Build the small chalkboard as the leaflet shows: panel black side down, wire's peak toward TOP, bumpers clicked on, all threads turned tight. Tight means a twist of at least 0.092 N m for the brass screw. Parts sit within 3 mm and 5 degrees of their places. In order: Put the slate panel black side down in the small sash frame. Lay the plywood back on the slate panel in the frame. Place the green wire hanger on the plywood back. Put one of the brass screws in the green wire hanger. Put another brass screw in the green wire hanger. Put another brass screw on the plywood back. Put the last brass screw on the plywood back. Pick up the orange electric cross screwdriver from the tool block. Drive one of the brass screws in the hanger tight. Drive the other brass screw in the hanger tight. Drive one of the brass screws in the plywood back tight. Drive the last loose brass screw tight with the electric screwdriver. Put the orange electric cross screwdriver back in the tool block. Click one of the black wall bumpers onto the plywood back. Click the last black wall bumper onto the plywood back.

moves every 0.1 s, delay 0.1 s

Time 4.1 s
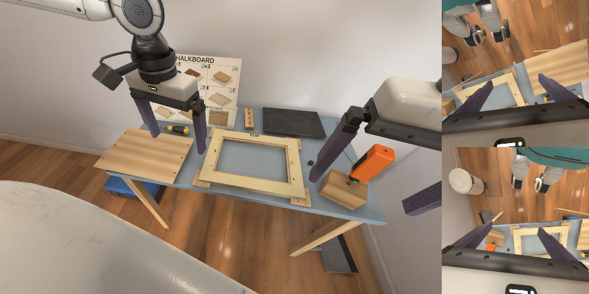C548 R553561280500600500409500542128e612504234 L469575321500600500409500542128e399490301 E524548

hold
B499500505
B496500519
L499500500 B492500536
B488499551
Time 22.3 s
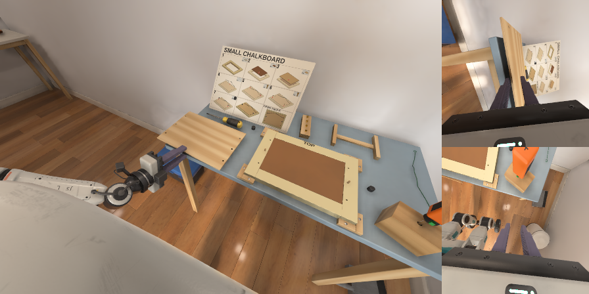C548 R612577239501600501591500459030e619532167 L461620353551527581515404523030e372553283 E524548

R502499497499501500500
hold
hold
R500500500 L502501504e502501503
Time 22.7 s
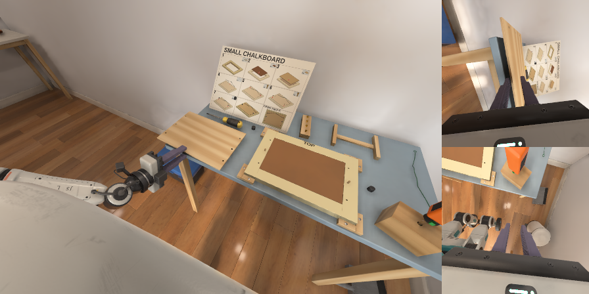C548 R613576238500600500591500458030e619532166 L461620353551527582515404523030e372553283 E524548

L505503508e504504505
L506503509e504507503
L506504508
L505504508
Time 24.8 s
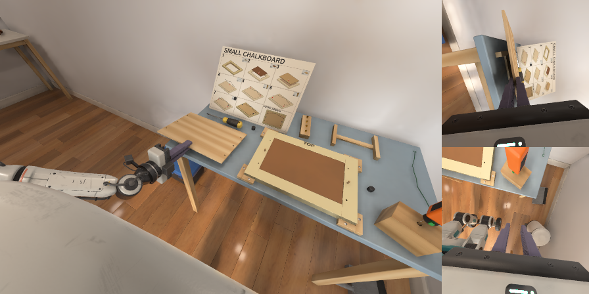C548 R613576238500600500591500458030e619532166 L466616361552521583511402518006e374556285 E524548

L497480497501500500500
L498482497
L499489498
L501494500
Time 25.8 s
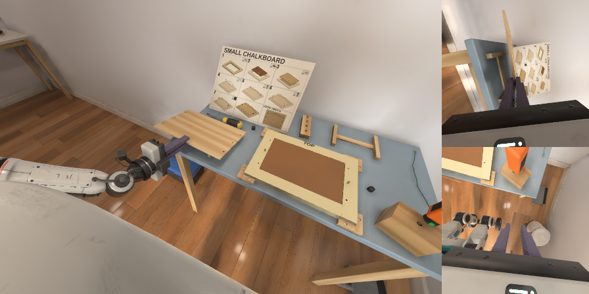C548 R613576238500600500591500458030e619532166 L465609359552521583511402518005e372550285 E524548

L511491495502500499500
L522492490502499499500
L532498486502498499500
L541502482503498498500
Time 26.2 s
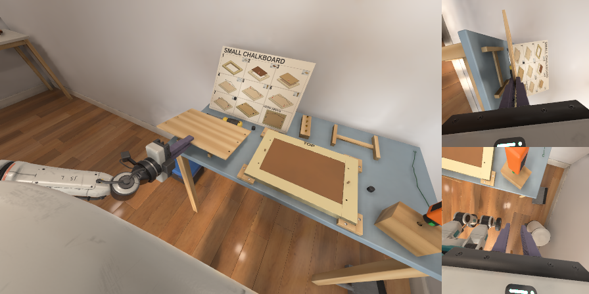C548 R613576238500600500591500458030e619532166 L473607355550520584511402517005e375557286 E524548

L546502480504497498500
L547503478504497498500e536555499
L547503478503497498500
L547502479504497498500
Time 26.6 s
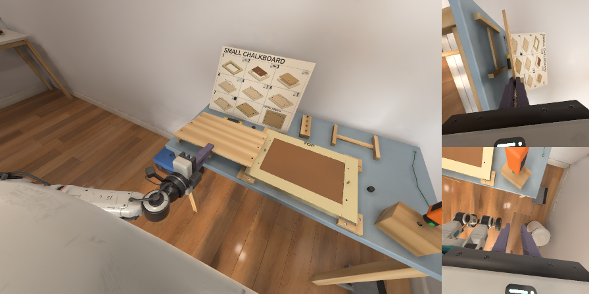C548 R613576238500600500591500458030e619532166 L493609346545515588508401513005e389581285 E524548

L548502479504497498500
L548502478504498498500
L548501478503500498500e549530491
L548500478503501498500e548523493
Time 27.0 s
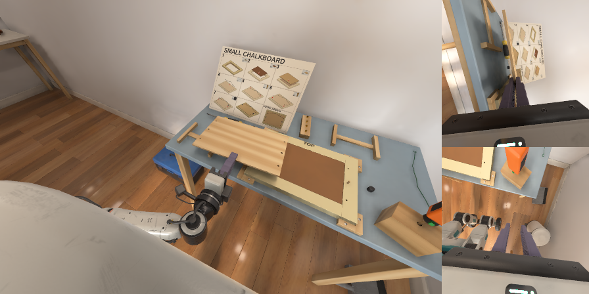C548 R613576238500600500591500458030e619532166 L514610337542510590505401509005e411599280 E524548

L549500478503502498500e546518492
L549500478502504498500e544514492
L549499478501505499500e542510492
L549498478501505499500e543507492
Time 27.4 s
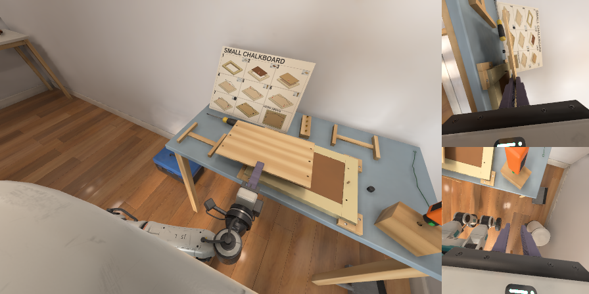C548 R613576238500600500591500458030e619532166 L535610327545507589504400506005e430606276 E524548

L549499478501504499500e543505492
L547500480500504499500e542503492
L543501483e539500492
L533504488
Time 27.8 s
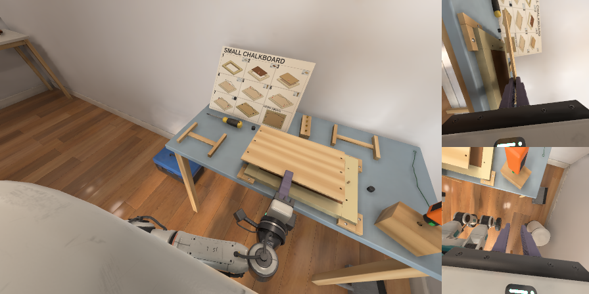C548 R613576238500600500591500458030e619532166 L556610318549507587503400506005e448607272 E524548

L522507494
L512510499
L505511502501501500500
L501508502
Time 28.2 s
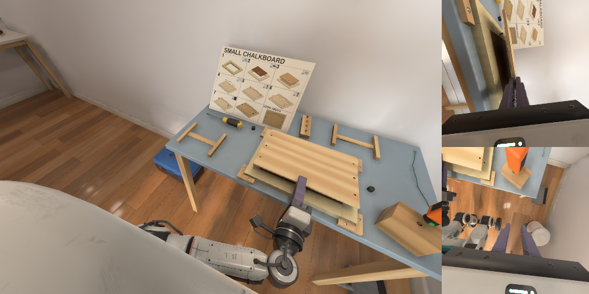C548 R613576238500600500591500458030e619532166 L562614317550507586503400506005e454606270 E524548

L500504501
hold
hold
hold
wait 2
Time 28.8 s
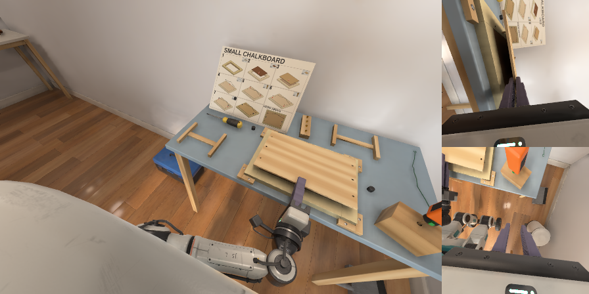C548 R613576238500600500591500458030e619532166 L562616317550507586504400506005e454606270 E524548

L500501501501499499500
L500504502
L500505501
L499504500
L499504500
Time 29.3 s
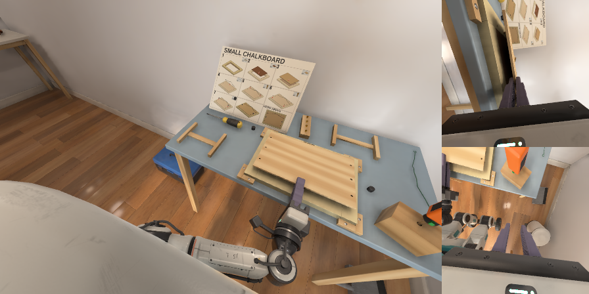C548 R613576238500600500591500458030e619532166 L562618318549507587503400506005e455606270 E524548

L500504500
hold
hold
hold
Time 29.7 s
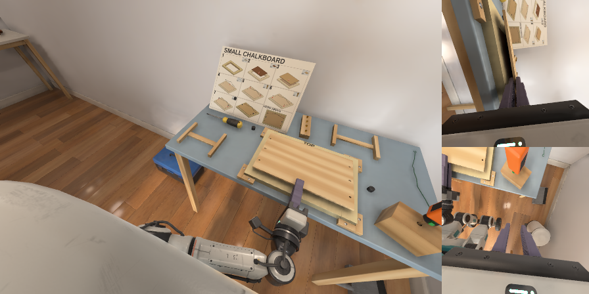C548 R613576238500600500591500458030e619532166 L562619318549507587503400506005e455606270 E524548

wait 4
L500499500500500500510
hold
hold
hold
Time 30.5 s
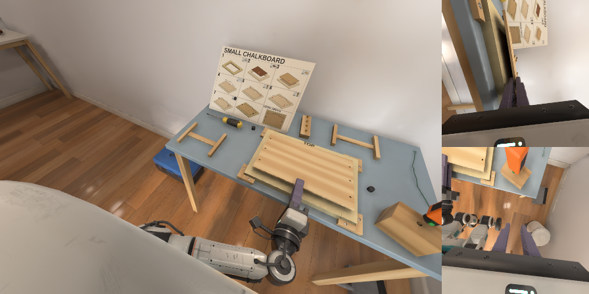C548 R613576238500600500591500458030e619532166 L562619318549508587504400507005e455606270 E524548

hold
hold
L498500497
L494499490e496501500
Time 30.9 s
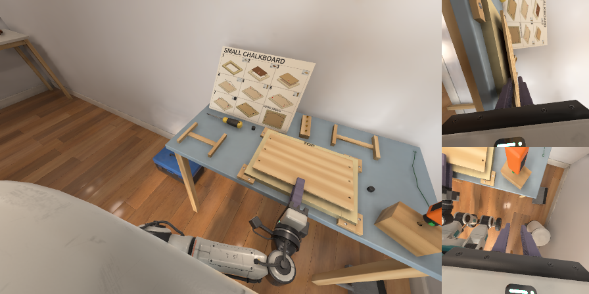C548 R613576238500600500591500458030e619532166 L562619318549507587503400506016e455606270 E524548

L491500485e494501501
L491500484e494502498
L491497484
L491491485
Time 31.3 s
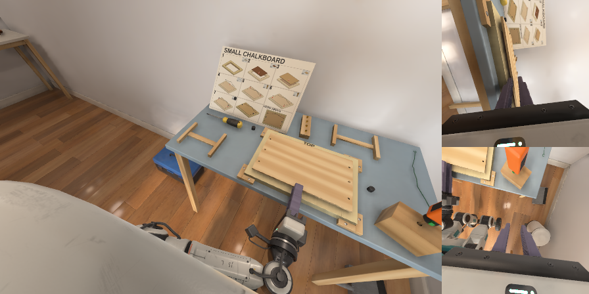C548 R613576238500600500591500458030e619532166 L558618311549507587503400506015e452607269 E524548

L489489494499500500500
L485488508498499501500
L479488522498499501514
L472487532498499501500
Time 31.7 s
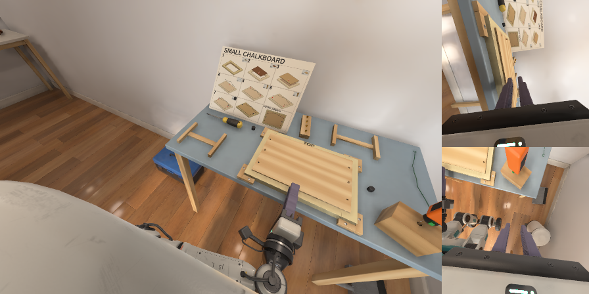C548 R613576238500600500591500458030e619532166 L552613313549510587505400509015e445607271 E524548

L467485537497499501500e467493524
L464484537495499501500e465490524
L461485536494499502500e463488522
L459485534493498503500e464486520
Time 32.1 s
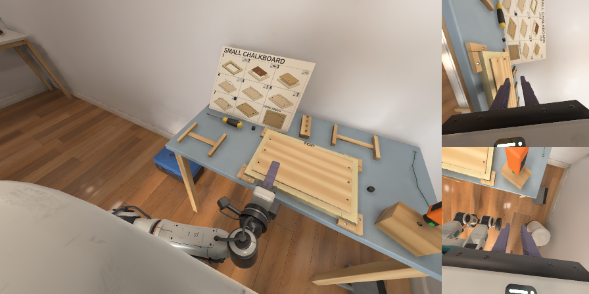C548 R613577238500600500591500458030e619532166 L536607329548517586507402516029e430604281 E524548

L457484532491498504500e465483520
L456484530490498504500e466480520
L456483528490498505500
L455483526490498506500
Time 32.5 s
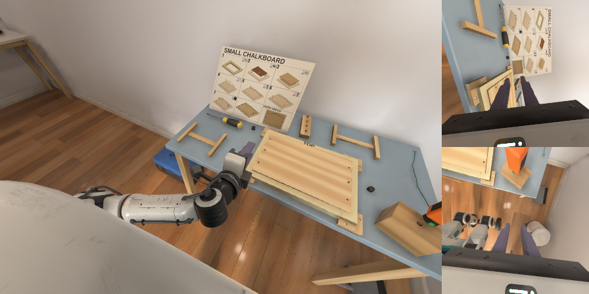C548 R613576238500600500591500458030e619532166 L517599343544532584513405530029e414595290 E524548

L454483524490498506500
L453482522491498505500
L453481520492498505500
L453481518493498504500
